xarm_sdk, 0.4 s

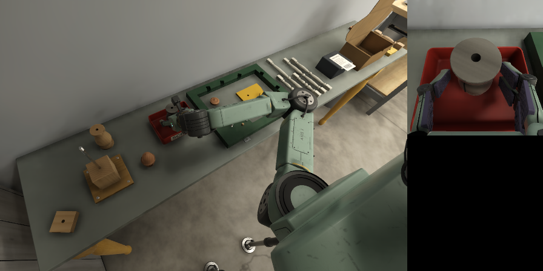R 711 96 46, 70 4 -72, 5 -100 0, 82. Base. Camera 258 264 690, 43 -31 -85, -48 -87 8
arm.set_servo_cartesian([711.4, 96.2, 46.3, 179.8, -44.2, 3.2])
arm.set_gripper_position(580)
base.move(0.0, 0.0, 0.0)

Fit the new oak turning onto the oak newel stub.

arm.set_servo_cartesian([703.7, 96.4, 67.4, 179.8, -44.2, 4.0])
base.move(0.0, -0.1, 0.0)
